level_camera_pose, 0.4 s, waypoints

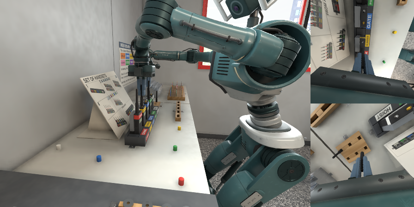R -46 181 1181, 0 100 0, -46 0 -89, 8. L -58 150 752, 0 100 0, 95 0 -32, 7. Base. Camera 346, 0 26 97, 100 -2 0
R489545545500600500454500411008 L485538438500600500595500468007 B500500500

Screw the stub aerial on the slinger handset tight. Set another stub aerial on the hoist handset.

R492534521500600500489500401000 L485538438500600500595500468000
